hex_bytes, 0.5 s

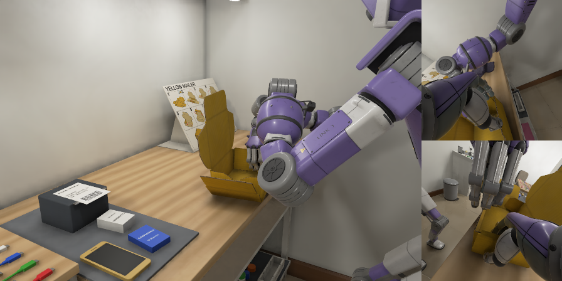R 185 407 1068, 18 98 -10, -49 0 -87, 29, tips 15 25 124, 21 69 125, 4 69 125, -13 70 122. L 225 314 1002, -5 100 5, -24 4 -97, 52, tips 15 -13 125, 21 -80 126, 4 -79 125, -13 -68 121. Base. Camera 1214, 0 28 96, 100 0 0

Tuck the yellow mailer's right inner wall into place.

800800800800800800B4580080080080080080080080080080D7FC7F1583C8B7397A489C8D2BAC8077807F48008727FA800853801800800800800800800
